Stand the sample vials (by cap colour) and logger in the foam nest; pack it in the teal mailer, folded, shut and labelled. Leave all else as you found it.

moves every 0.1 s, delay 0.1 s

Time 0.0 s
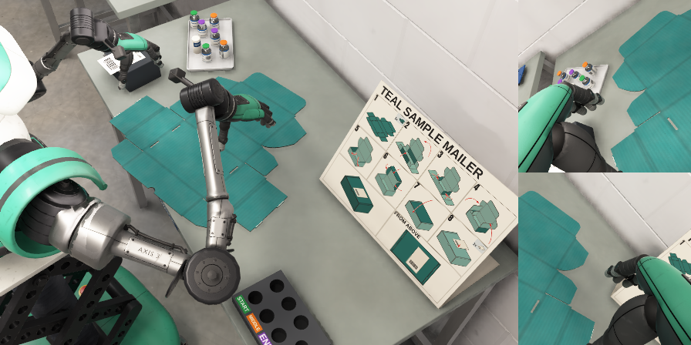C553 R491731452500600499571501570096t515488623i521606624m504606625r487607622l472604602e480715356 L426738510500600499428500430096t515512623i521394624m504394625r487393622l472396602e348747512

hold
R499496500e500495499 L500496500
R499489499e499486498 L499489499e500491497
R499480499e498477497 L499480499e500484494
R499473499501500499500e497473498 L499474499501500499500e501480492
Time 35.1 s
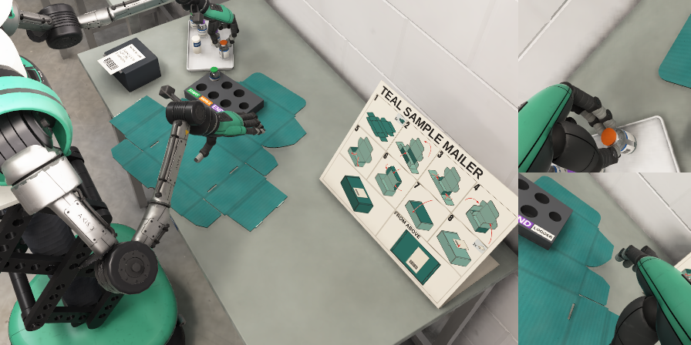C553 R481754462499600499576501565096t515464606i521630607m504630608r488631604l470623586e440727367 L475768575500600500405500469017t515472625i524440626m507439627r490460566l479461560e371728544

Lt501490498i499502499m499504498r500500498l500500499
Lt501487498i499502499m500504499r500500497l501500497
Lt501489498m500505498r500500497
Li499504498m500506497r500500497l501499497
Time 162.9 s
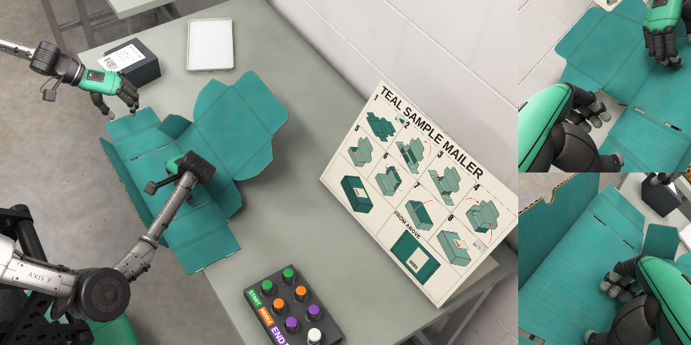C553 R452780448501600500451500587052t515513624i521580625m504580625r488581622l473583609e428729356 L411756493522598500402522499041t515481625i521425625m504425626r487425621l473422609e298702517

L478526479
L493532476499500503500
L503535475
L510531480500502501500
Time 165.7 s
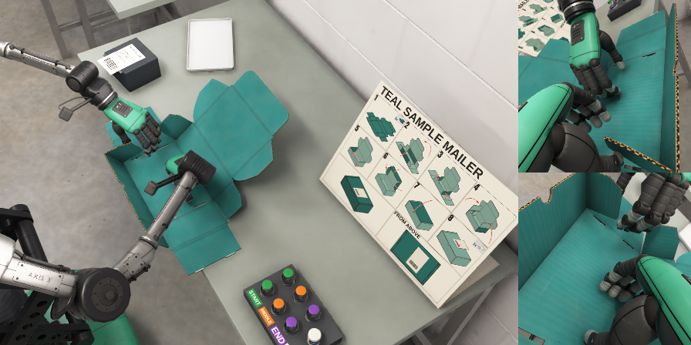C553 R452780448501600500451500587052t515513624i521580625m504580625r488581622l473583609e428729356 L425765472515599492413517546041t516481624i521425625m504425626r487425621l473422609e319712516

L486463495
L489469495499500501500
Ri500496500 L496485498
L501497500
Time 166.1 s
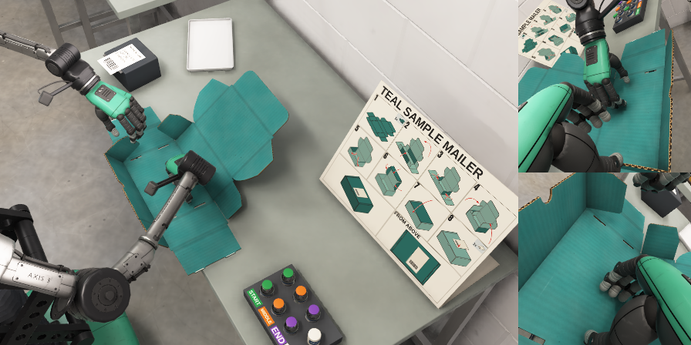C553 R452780448501600500451500587052t515513624i521581625m504580625r488581622l473583609e428729356 L419751470515599492412517545042t515481624i521425625m504425626r487425621l473422609e313705519

hold
hold
hold
L498502509499492499500t500505500i500496500m500495500r500495500l500496500
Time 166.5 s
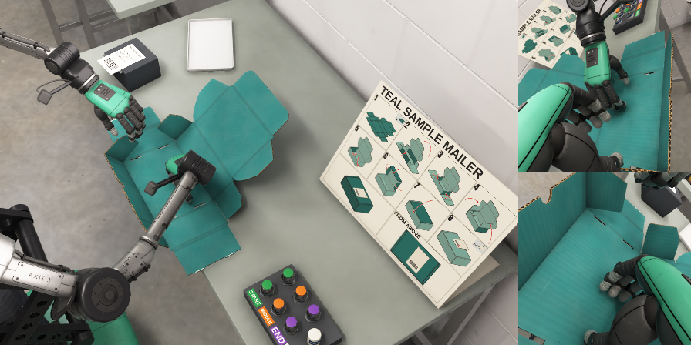C553 R452780448501600500451500587052t515513624i521581625m504580625r488581622l473583609e428729356 L419751470515599492412517545042t515481624i521425625m504425626r487425621l473422609e313705519

L494502517497485497500i500495500r500494500l500495500
L491502519496483496500
L491503519496483496500
Rt500515499m500501500 L492503518497482496500
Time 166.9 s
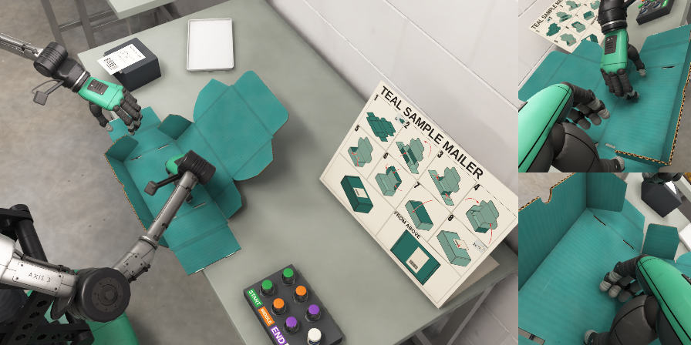C553 R452780448501600500451500587052t515513624i521580625m504580625r488581622l473583609e428729356 L416751476521597491406523525051t515486624i521420625m504420626r487419621l472418609e306702519

L493503518497482496500
L493503518496483496500
L492503518496483496500
Ri500495500 L492503518497482496500
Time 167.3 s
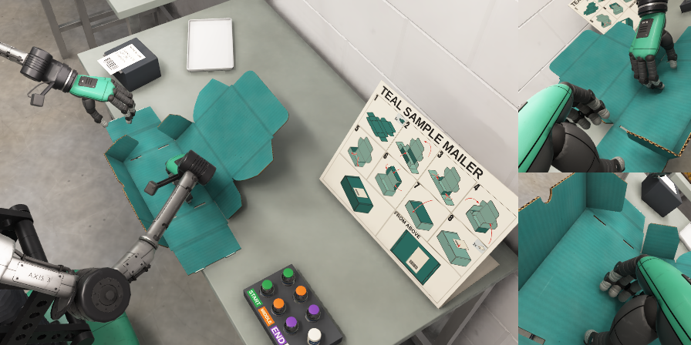C553 R452780448501600500451500587052t515513624i521581625m504581625r488581622l473583609e428729356 L412752484529595493404529499051t515486624i521420625m504420626r487419621l472418609e297698518

L492503518497482496500
L492504518497482496500
L492505517497483495500
Rt500514499m501500500 L491507516497483495500
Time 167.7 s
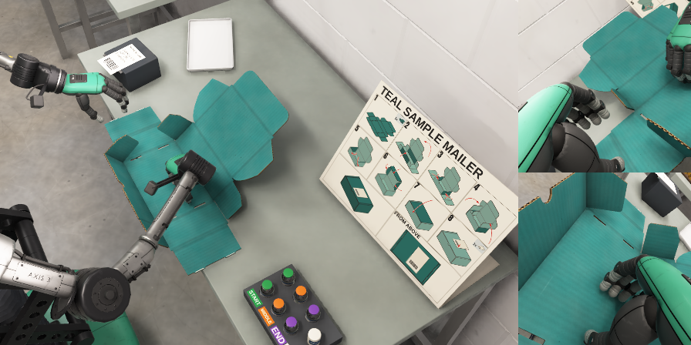C553 R452780448501600500451500587052t515513624i521581625m504581625r488581622l473583609e428729356 L408753491537593497410535472051t515486624i521420625m504420626r487419621l472418609e292695517

Rm501500500 L489509515498482495500
Rm500499500 L488512514498482495500
Ri500495500m499500500 L487514513499483495500
L486516512499483495500
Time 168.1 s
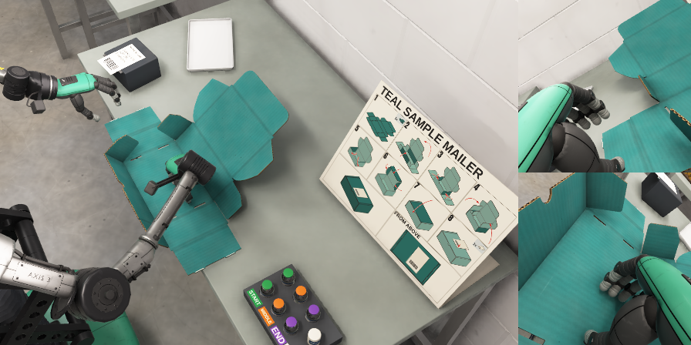C553 R452780448501600500451501587052t515513624i521581625m505580625r488581622l473583609e428729356 L402757497544589505424541449051t515486624i521420625m504420626r487419621l472418609e289694516

L485516511500482494500
L485517511500482494500
Ri500494500 L485517511500482494500e499518493
L486518511500483495500
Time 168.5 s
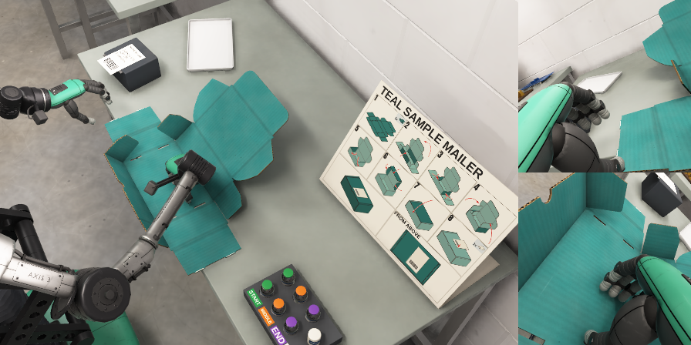C553 R452780448501600500451501587052t515513624i521581625m504580625r488581622l473583609e428729356 L395763502550585517444546432051t515486624i521420625m504420626r487419621l472418609e287699513

Ri500494501m500500501 L488519511500484495500
L492525508500488497500
Rt501514499 L498531505500493498500
L506532503500496499500
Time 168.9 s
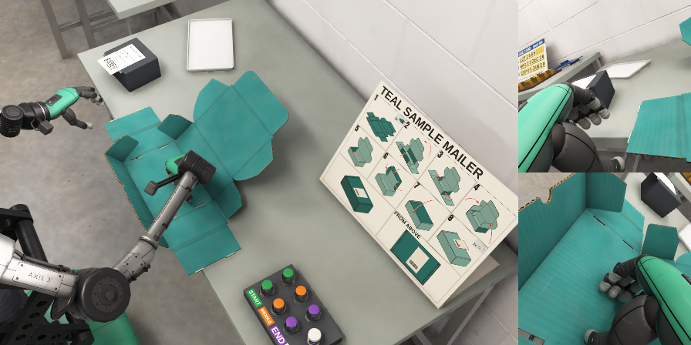C553 R452780448501600501451500587051t515514625i521580626m504580626r488581622l473583609e428729356 L390772506551582527462550422051t515486624i521420625m504420626r487419621l472418609e286708509

Ri500495500 L512528504
Rm500501500 L519517508
Rt501512500 L523506512
Ri500496499 L523497513498502500500
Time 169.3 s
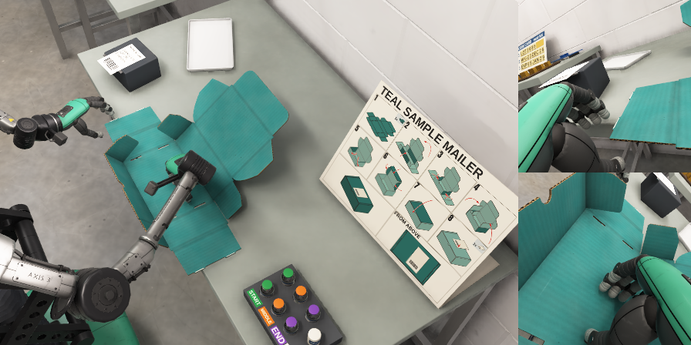C553 R452780448501600501451500587050t515515625i521580626m504580626r488581622l473583609e428729356 L395781508551581528464550421051t515486624i521420625m504420626r487419621l472418609e289719504

Rt501511499 L520492511497503499500
Rt501510499 L514485508495505497500
L508479504493508496500
Rt501509499 L505481502490511495500
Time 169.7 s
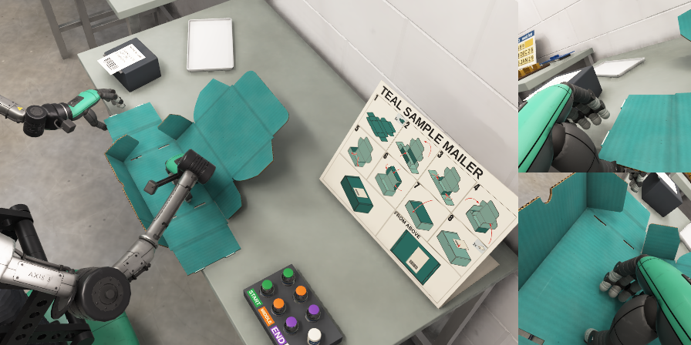C553 R452780448502600500451501587050t515515625i521580625m504580625r488581622l473583609e428729356 L402776511555581521461547421054t514488624i521420625m504420626r487419621l472418609e291718506

L504486501487512494500t502498500
L503489501486512494500t502497500
Rt501508500 L503490500487512495500
Ri499496500 L505490499487512495500
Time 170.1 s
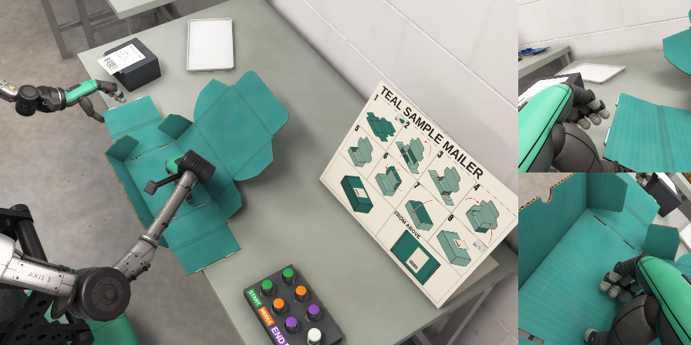C553 R452780448501600500451501587051t515514624i521580625m504580625r488581622l473583609e428729356 L403770510564577497451537421053t515488624i521420625m504420626r487419621l472418609e288705512

L506490499486513496500t501497501
Rm501501500 L509491497486513498500
Rt501508500 L512491497487513500500t501498500
L514490496488514500500
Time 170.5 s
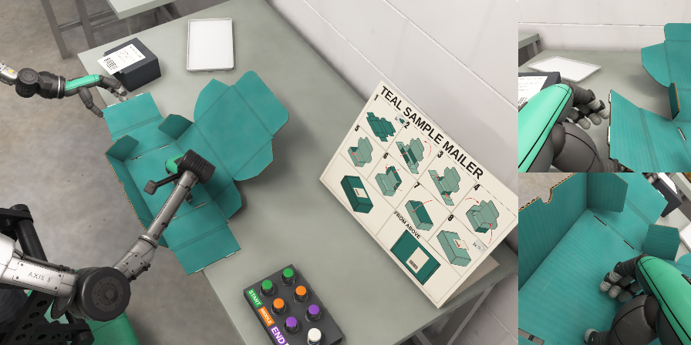C553 R452780448502600500451501587051t515514624i521580625m504580625r488581622l473583609e428729356 L405765508564571470438525426052t515487625i521420625m504420626r487419621l472418609e287696514

Rt502507500i500496501 L514491496488514500500
L512493495491511501500
Ri500497501 L510495495494507503500
Rm499500500 L509496495496506503500t500501500i501500500
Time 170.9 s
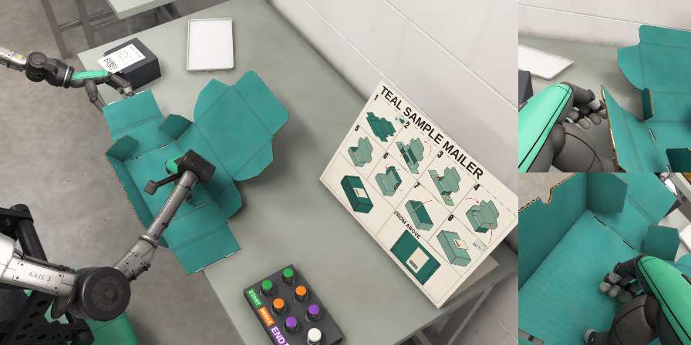C553 R452780449501600500451500587051t515514625i521579626m505581625r488581622l473583609e428729356 L410761505556565449425514435050t516485624i520420625m504420626r487419621l472418609e289696515

Rt502507500i500498500 L509496496497505503500
L508497496497504503500t499502500
L508496496498504503500
Rt502506500i500498500 L506498496498504503500
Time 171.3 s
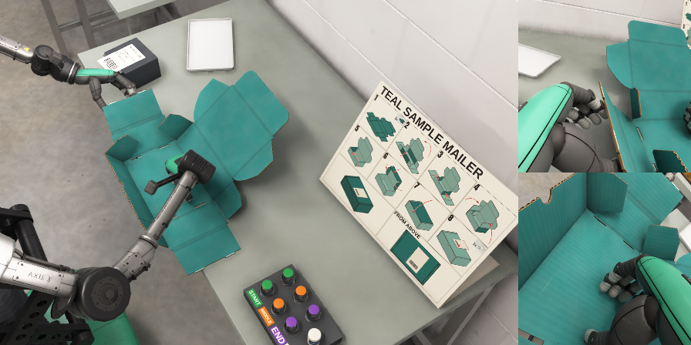C553 R452780449501600500451500587051t515514624i521579625m504581625r488581622l473583609e428729356 L412759501550565442420508441052t515487624i521420625m504420626r487419621l472418609e294692519

L507498495498503503500
L507499495499503503500
Ri500499500 L508498495499503503500
L507498495499504503500
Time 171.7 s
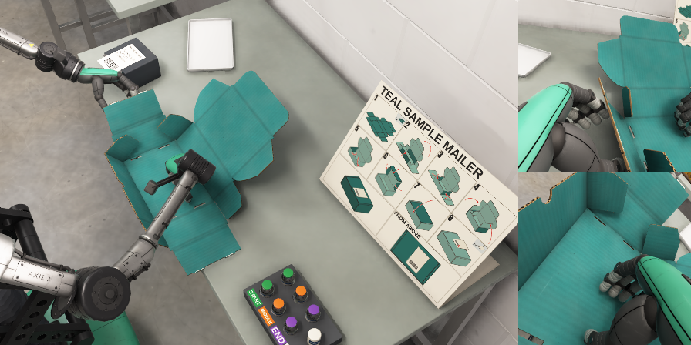C553 R452780449501600500451501587051t515514624i521579625m504581625r488581622l473583609e428729356 L414757499544566439417504445052t515487624i521420625m504420626r487419621l472418609e299687521

Rt502505500 L508498495499504503500
L510497491501503504500
Ri500499501 L512494487503502504500
L513492486505501504500e525470505
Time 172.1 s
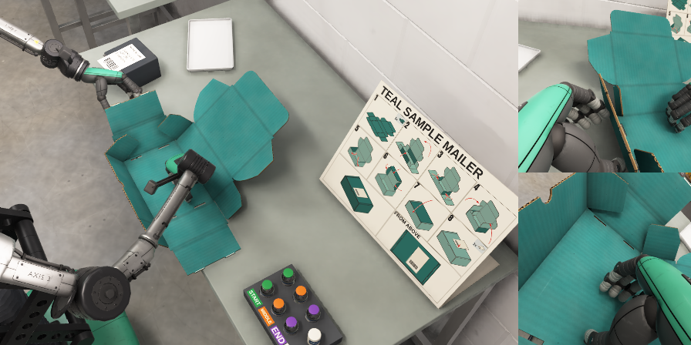C553 R452780449501600500451501587051t515514624i521579625m504581625r488581622l473583609e428729356 L416756495538568437414501449052t515487624i521420625m504420626r487419621l472418609e305682523

Rm500499501 L512492487506501505500e522476501
L511493487507501505500e518484502
Rt502504500 L511493485507501505500e517485500
L512495483507500505500e520485500
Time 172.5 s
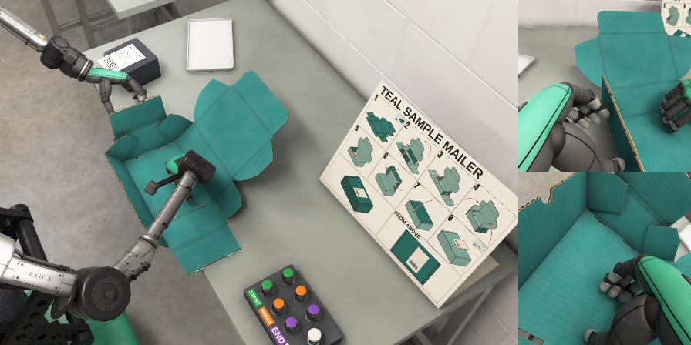C553 R452780449501600501451500587051t515514624i521579626m504580626r488581622l473583609e428729356 L420752490533576444414500449052t515487624i521420625m504420626r487419621l472418609e314672524

Ri500501500m501500500 L515497480508500506500e526489499
Ri500501500 L517500477509500506500e532491498
L517504476509500506500e534496497
L518505477508501505500e532502497
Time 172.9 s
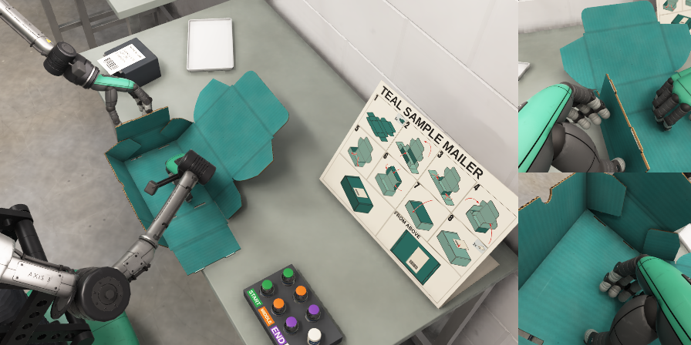C553 R452780449501600500451500587051t516514624i521580625m504580625r488581622l473583609e428729356 L425752481527585454414500449052t515487624i521420625m504420626r487419621l472418609e324667523

Rt501504501 L515510479507501505500e530507497
Ri500501501m499500500 L513509483506500504500e526506495
L508506491e515505497
L505503498501500501500e505501499
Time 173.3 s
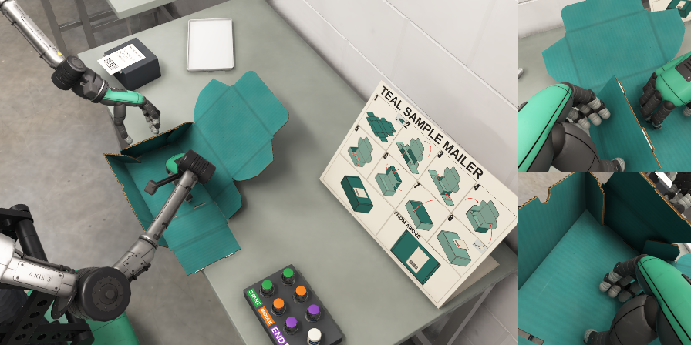C553 R452780449501600500451501587051t515514625i521580625m504580625r488581622l473583609e428729356 L429754473521590463414499449052t515487624i521420625m504420626r487419621l472418609e337668522

Rt501503500 Le501501500
L502501501
Ri500502500 Li500499501
L501501503499500500500t500503500i500496501m500496500r500497500l500497500
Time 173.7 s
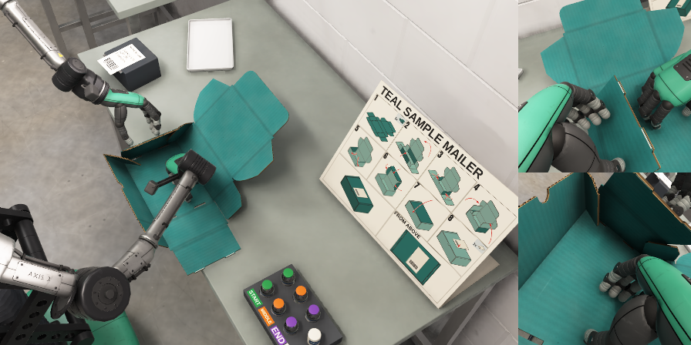C553 R452780449501600500451500587051t515514624i521579626m503580625r488581622l473583609e428729356 L429754472521590463414500449052t515487624i521420625m504420626r487419621l472418609e338669521

Rt501502500 L496501513497500498500t500508500i500489500m500491500r500491500l500492500e480509505
Rm501500500 L489501522494500497500t500512500i500483499m500487500r500488500l500489498e463515508
L485500526492500496500i500484499e455516507
L485499526492500495500i500490499e458515503
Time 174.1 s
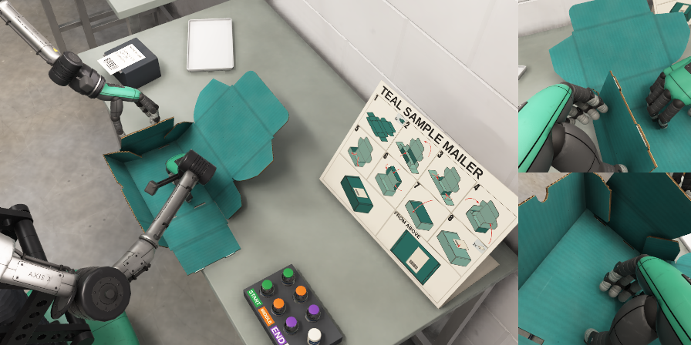C553 R452780448501600500451500587051t515514624i521580625m504580625r488581622l473583609e428729356 L426754478524587458414500449074t515497625i521406626m504409626r487408622l472408608e330672523

L486499526492500495500i500496499l500497499e462511500
Rt501502501 L487499527493500496500i500500499e467507498
Ri499502501 L486500526493501497500i500504500e471504497
L486497524495500497500i500506501
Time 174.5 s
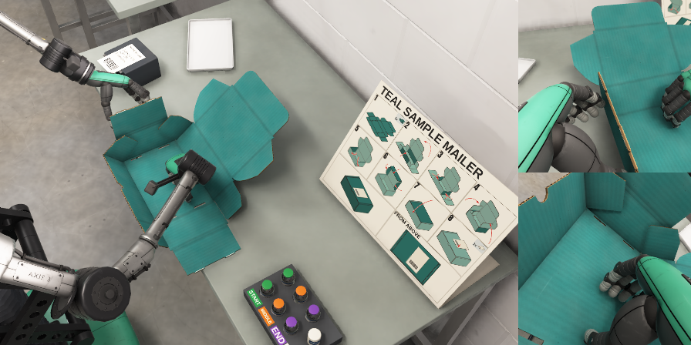C553 R452780449501600500451500587051t515514624i521580625m504580625r488581622l473583609e428729356 L419753489530581449414500449081t515500624i521400624m504406626r487406621l473406607e313677524

Ri500503501 L488488519502499501500i500505501e476495496
L488481512509500506500e477497495
Rt501501500 L488479504513501509500e480500495
L490481496515501510500e488501496
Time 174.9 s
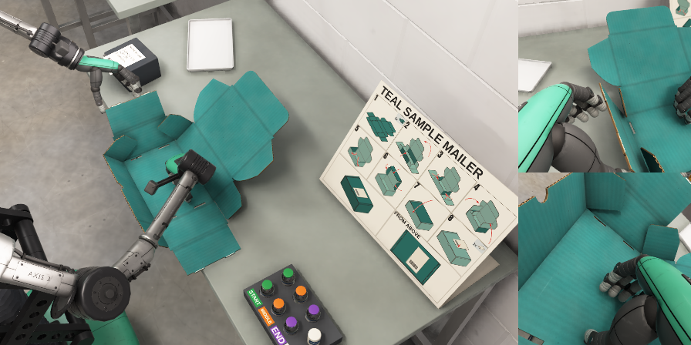C553 R452780449501600500451500587051t515514625i521579626m504580625r488581622l473583609e428729356 L413747496527584453414500449079t515500624i521406625m504406626r487406621l473405607e302676522

L496488482516500510500i500501500e507498501
Ri500504500 L502497469516500509500e526495506
L507502459517500508500e546492509
Rt501501501 L510504454517500507500
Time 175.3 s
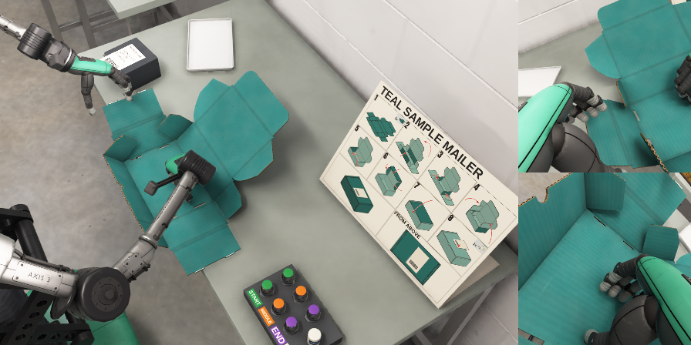C553 R452780448501600501451500587051t515514624i521580625m504580625r488581622l473583609e428729356 L410743487516595475414501449078t515500624i521407625m504406626r487406621l473405607e304675523

L511509453515500507500
Ri500504501m499500500 L513515455513499506500
L515524458510499505500e580502484
L517531462507500505500e571510478
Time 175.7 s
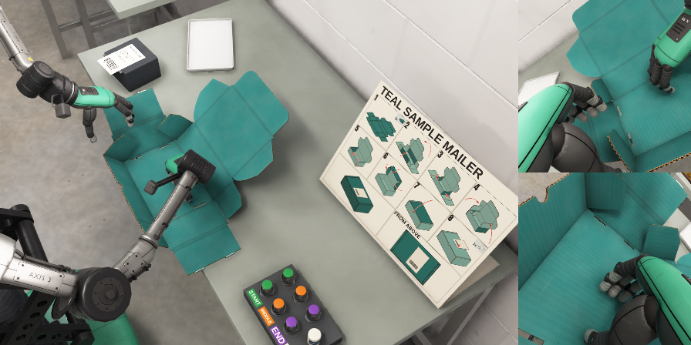C553 R452780449501600500451501587051t515514624i521580625m504580625r488581622l473583609e429729356 L413748468508600496414505449078t515500624i521407625m504406626r487406621l473405607e333672523

L516536473503501506500e551517479
Rt501500500i500505500 L513538485499500507500e532518484
L511537497496500508500e516516491
Rt501499500 L511533505495500508500e508513495
